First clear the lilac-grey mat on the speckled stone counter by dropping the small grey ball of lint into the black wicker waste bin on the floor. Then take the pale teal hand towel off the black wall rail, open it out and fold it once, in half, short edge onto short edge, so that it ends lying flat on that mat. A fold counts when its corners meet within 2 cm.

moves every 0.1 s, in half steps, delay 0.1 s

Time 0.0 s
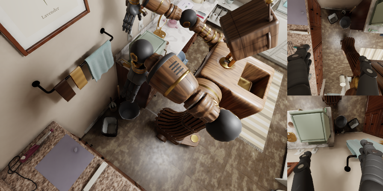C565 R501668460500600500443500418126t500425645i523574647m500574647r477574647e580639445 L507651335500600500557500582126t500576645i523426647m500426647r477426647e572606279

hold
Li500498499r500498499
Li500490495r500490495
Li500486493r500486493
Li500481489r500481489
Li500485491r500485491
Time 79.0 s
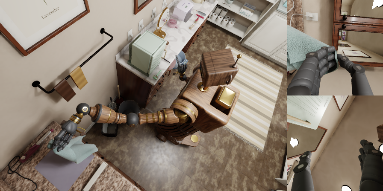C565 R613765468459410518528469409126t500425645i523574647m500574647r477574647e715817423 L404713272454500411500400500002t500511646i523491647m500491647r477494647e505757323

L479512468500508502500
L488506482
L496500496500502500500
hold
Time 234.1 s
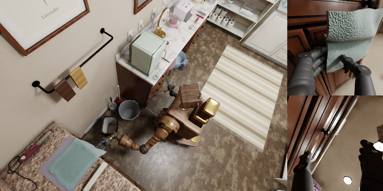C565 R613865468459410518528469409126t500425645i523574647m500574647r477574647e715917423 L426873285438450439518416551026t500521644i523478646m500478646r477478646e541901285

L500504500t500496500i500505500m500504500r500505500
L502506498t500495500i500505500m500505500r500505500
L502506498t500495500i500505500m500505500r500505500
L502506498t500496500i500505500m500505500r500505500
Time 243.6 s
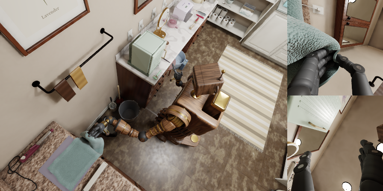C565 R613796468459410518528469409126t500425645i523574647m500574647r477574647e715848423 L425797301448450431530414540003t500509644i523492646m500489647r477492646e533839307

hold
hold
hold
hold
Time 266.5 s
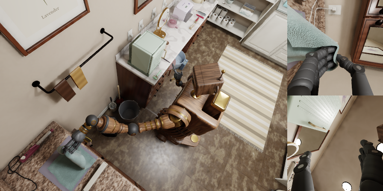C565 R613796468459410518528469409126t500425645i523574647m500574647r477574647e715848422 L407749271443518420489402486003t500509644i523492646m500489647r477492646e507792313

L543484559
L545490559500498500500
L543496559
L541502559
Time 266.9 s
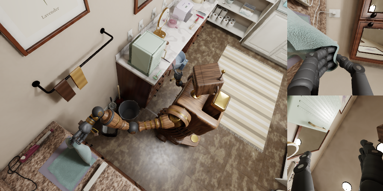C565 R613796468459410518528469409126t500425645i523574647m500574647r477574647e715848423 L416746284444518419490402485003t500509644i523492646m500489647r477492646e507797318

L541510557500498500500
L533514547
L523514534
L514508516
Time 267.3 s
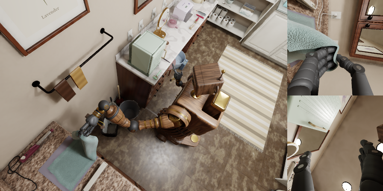C565 R613796468459410518528469409126t500425645i523574647m500574647r477574647e715848423 L424748295444518419490402486003t500509644i523492646m500489647r477492646e508803322

L504502504
hold
hold
hold
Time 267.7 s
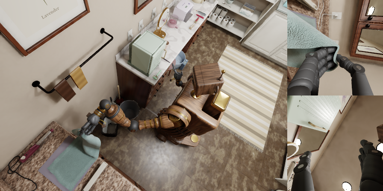C565 R613796468459410518528469409126t500425645i523574647m500574647r477574647e715848423 L425749297444518419490402485003t500509644i523492646m500489647r477492646e508804323

hold
hold
hold
hold
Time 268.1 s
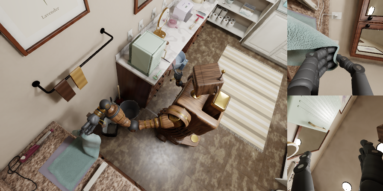C565 R613796468459410518528469409126t500425645i523574647m500574647r477574647e715848423 L425749297444518419490402485003t500509644i523492646m500489647r477492646e508804323

hold
hold
hold
hold
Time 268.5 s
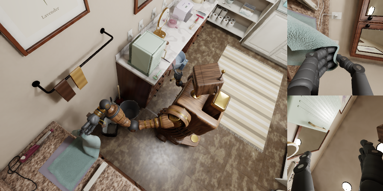C565 R613796468459410518528469409126t500425645i523574647m500574647r477574647e715848423 L425749297444518419490402485003t500509644i523492646m500489647r477492646e508804323

hold
hold
hold
hold
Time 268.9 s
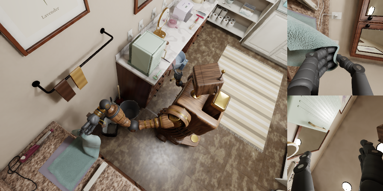C565 R613796468459410518528469409126t500425645i523574647m500574647r477574647e715848423 L425749297444518419490402485003t500509644i523492646m500489647r477492646e508804323

hold
hold
hold
hold
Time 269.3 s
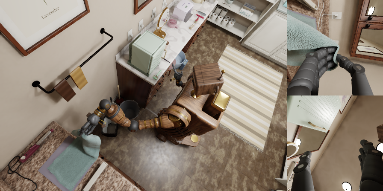C565 R613796468459410518528469409126t500425645i523574647m500574647r477574647e715848423 L425749297444518419490402485003t500509644i523492646m500489647r477492646e508804323

hold
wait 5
L508504512
L516508522
L521512530
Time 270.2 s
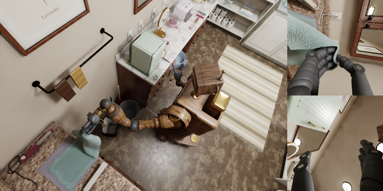C565 R613796468459410518528469409126t500425645i523574647m500574647r477574647e715848423 L426750298444518419490402485003t500509644i523492646m500489647r477492646e508805323

L523514532
L525516534
L525516532
L523518532
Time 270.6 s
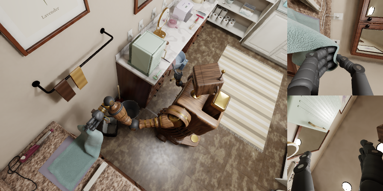C565 R613796468459410518528469409126t500425645i523574647m500574647r477574647e715848423 L431753306444518419490402486003t500509644i523492646m500489647r477492646e510809326

L521522532
L521524530
L519524528
L518522524
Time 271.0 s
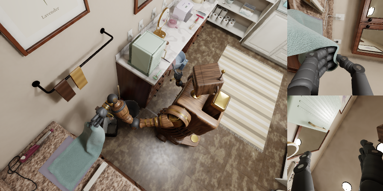C565 R613796468459410518528469409126t500425645i523574647m500574647r477574647e715848423 L436758312444518419490402486003t500509644i523492646m500489647r477492646e512815330

L516518522
L510512512
hold
hold
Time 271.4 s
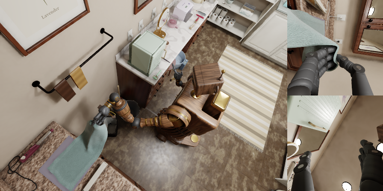C565 R613796468459410518528469409126t500425645i523574647m500574647r477574647e715848423 L438762316444518419490402486003t500509644i523492646m500489647r477492646e514819333

hold
hold
hold
hold
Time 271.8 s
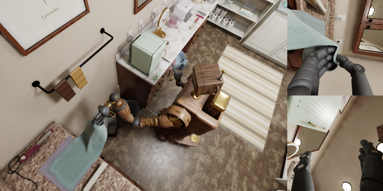C565 R613796468459410518528469409126t500425645i523574647m500574647r477574647e715848423 L438761316444518419490402485003t500509644i523492646m500489647r477492646e514819333

hold
hold
hold
hold
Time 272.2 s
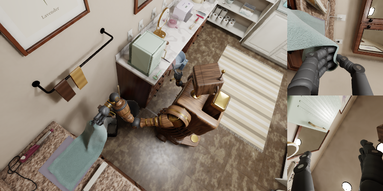C565 R613796468459410518528469409126t500425645i523574647m500574647r477574647e715848423 L438761316444518419490402485003t500509644i523492646m500489647r477492646e514819333

hold
hold
hold
hold
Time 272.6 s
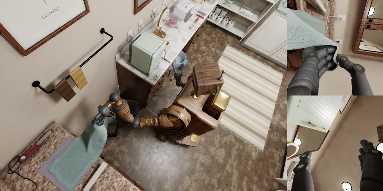C565 R613796468459410518528469409126t500425645i523574647m500574647r477574647e715848423 L438761316444518419490402485003t500509644i523492646m500489647r477492646e514819333

L492504488
L482506476500500498500
L477502466
L475496462
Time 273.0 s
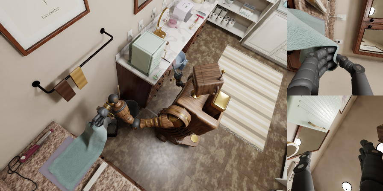C565 R613796468459410518528469409126t500425645i523574647m500574647r477574647e715848423 L436762313445518419489402485003t500509644i523492646m500489647r477492646e513818330

L475486460500500502500
L475480462
L475478462
L473478461500502500500
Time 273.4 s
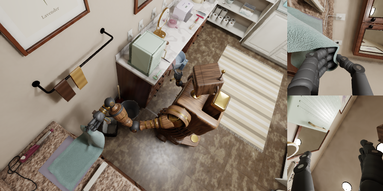C565 R613796468459410518528469409126t500425645i523574647m500574647r477574647e715848423 L430759304445518419490402485003t500509644i523492646m500489647r477492646e512814324

L473480459
L473484459
L473486459
L475486462
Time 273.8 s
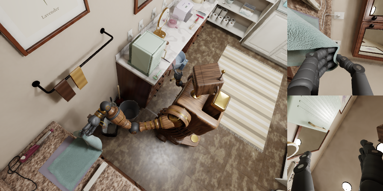C565 R613796468459410518528469409126t500425645i523574647m500574647r477574647e715848423 L424756295444518419490402485003t500509644i523492646m500489647r477492646e510808319

L477488466
L481490472
L488494484
hold
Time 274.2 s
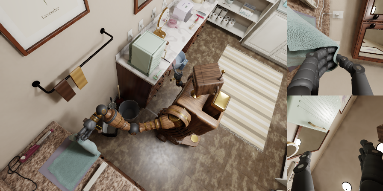C565 R613796468459410518528469409126t500425645i523574647m500574647r477574647e715848423 L419754288444518419490402485003t500509644i523492646m500489647r477492646e509804317

L500498500
hold
hold
hold
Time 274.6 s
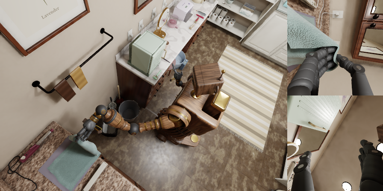C565 R613796468459410518528469409126t500425645i523574647m500574647r477574647e715848423 L419753288444518419490402485003t500509644i523492646m500489647r477492646e509804316

L502498500
hold
hold
hold
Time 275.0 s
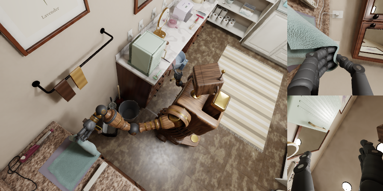C565 R613796468459410518528469409126t500425645i523574647m500574647r477574647e715848423 L419753288444518419490402485003t500509644i523492646m500489647r477492646e509804316

hold
hold
hold
hold
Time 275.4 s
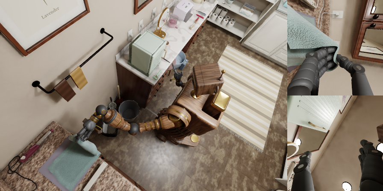C565 R613796468459410518528469409126t500425645i523574647m500574647r477574647e715848423 L419753288444518419490402485003t500509644i523492646m500489647r477492646e509804316

hold
hold
L494494490
L486488480
L483486472
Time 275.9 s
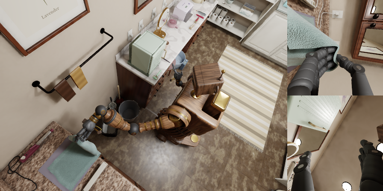C565 R613796468459410518528469409126t500425645i523574647m500574647r477574647e715848423 L418752287444518419490402485003t500509644i523492646m500489647r477492646e509803316

L481488470
L479492468
L479494468
L481496470
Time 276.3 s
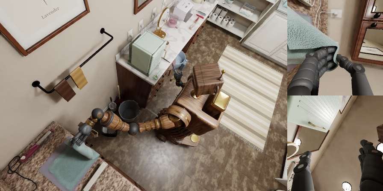C565 R613796468459410518528469409126t500425645i523574647m500574647r477574647e715848423 L413751280444518419490402485003t500509644i523492646m500489647r477492646e508799315

L482498476
L490498486
L498498496
hold
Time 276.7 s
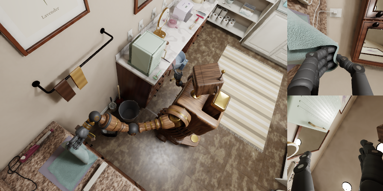C565 R613796468459410518528469409126t500425645i523574647m500574647r477574647e715848423 L410750276444518419490402485003t500509644i523492646m500489647r477492646e507796314

hold
hold
hold
hold
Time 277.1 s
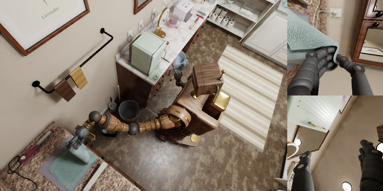C565 R613796468459410518528469409126t500425645i523574647m500574647r477574647e715848423 L410750276444518419490402485003t500509644i523492646m500489647r477492646e507796314

hold
hold
hold
hold
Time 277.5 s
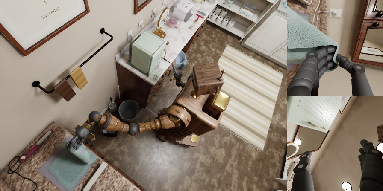C565 R613796468459410518528469409126t500425645i523574647m500574647r477574647e715848423 L410750276444518419490402485003t500509644i523492646m500489647r477492646e507796314

hold
hold
hold
hold
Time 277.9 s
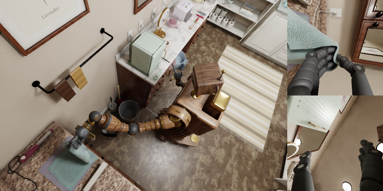C565 R613796468459410518528469409126t500425645i523574647m500574647r477574647e715848423 L410750276444518419490402485003t500509644i523492646m500489647r477492646e507796314

hold
hold
hold
hold
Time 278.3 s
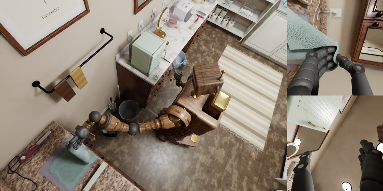C565 R613796468459410518528469409126t500425645i523574647m500574647r477574647e715848423 L410750276444518419490402485003t500509644i523492646m500489647r477492646e507796314

hold
hold
L494508492502500500500
L488518484504500498500
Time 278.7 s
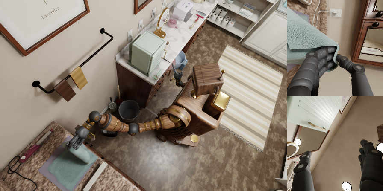C565 R613796468459410518528469409126t500425645i523574647m500574647r477574647e715848423 L410750276444518419490402485003t500509644i523492646m500489647r477492646e507796314

L486524478504500496500
L484526478504500496500
L484528478504500496500
L484528478506502496500
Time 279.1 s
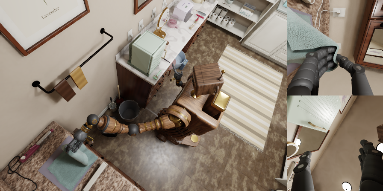C565 R613796468459410518528469409126t500425645i523574647m500574647r477574647e715848423 L407756271445522420487402482003t500509644i523492646m500489647r477492646e507795313

L484528478506502498500
L484528476504502498500
L484530478504502496500
L486530480504502496500
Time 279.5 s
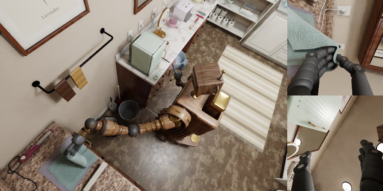C565 R613796468459410518528469409126t500425645i523574647m500574647r477574647e715848423 L403763266444526421485403479003t500509644i523492646m500489647r477492646e508794311

L486528480504502498500
L486530480504502498500
L486530480502504498500
L486530480502504498500
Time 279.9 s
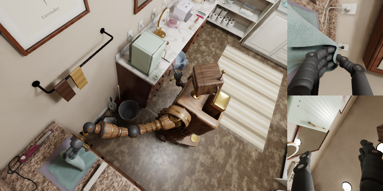C565 R613796468459410518528469409126t500425645i523574647m500574647r477574647e715848423 L400769262443529423483404476003t500509644i523492646m500489647r477492646e508793309

L486530482502504498500
L490524486
L494514492502502500500
hold
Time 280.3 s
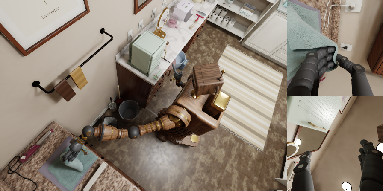C565 R613796468459410518528469409126t500425645i523574647m500574647r477574647e715848423 L397775258442531425481405476003t500509644i523492646m500489647r477492646e509794307

hold
L502498500
hold
hold
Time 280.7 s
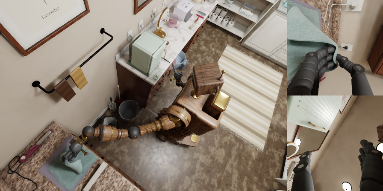C565 R613796468459410518528469409126t500425645i523574647m500574647r477574647e715848423 L397776258442531425481405475003t500509644i523492646m500489647r477492646e509794307

hold
hold
hold
hold
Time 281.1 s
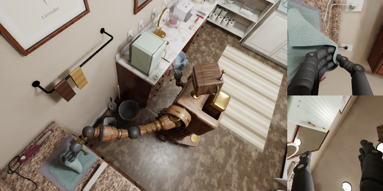C565 R613796468459410518528469409126t500425645i523574647m500574647r477574647e715848423 L397776258442531425481405475003t500509644i523492646m500489647r477492646e509794307

hold
hold
hold
hold
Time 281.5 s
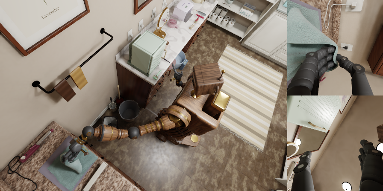C565 R613796468459410518528469409126t500425645i523574647m500574647r477574647e715848423 L397776258442531425481405475003t500509644i523492646m500489647r477492646e509794307

hold
hold
hold
hold
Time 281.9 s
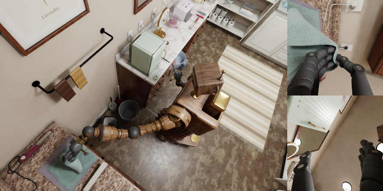C565 R613796468459410518528469409126t500425645i523574647m500574647r477574647e715848423 L397776258442531425481405475003t500509644i523492646m500489647r477492646e509794307

hold
hold
hold
L498510498498498500500
L496522494496498502500
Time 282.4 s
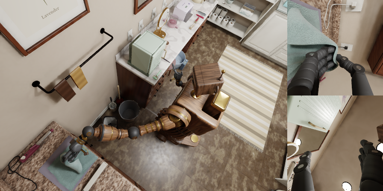C565 R613796468459410518528469409126t500425645i523574647m500574647r477574647e715848423 L397776258442531425481405475003t500509644i523492646m500489647r477492646e509794307

L494532494496498504500
L494532492496498504500
L494532492494500504500
L494532492494500504500
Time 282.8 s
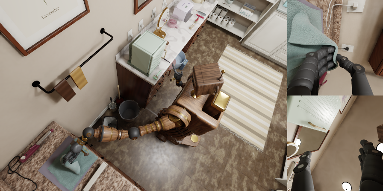C565 R613796468459410518528469409126t500425645i523574647m500574647r477574647e715848423 L396782256442527423484404478003t500509644i523492646m500489647r477492646e510796306

L494534492494498504500
L494534494494498504500
L496534494496498504500
L496534492496498504500
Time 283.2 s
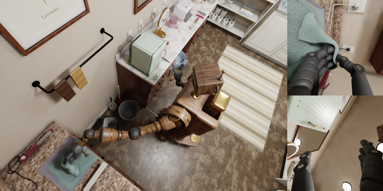C565 R613796468459410518528469409126t500425645i523574647m500574647r477574647e715848423 L395790254442522421487402483003t500509644i523492646m500489647r477492646e511800306

L496530494496500504500
L496526496496500502500
L498514496
hold
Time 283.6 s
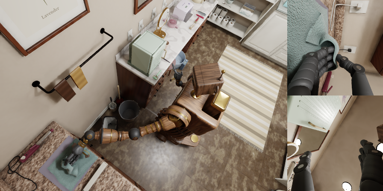C565 R613796468459410518528469409126t500425645i523574647m500574647r477574647e715848423 L394796253442518420489402485003t500509644i523492646m500489647r477492646e511802306

L500500500500500502500
hold
hold
L504482504
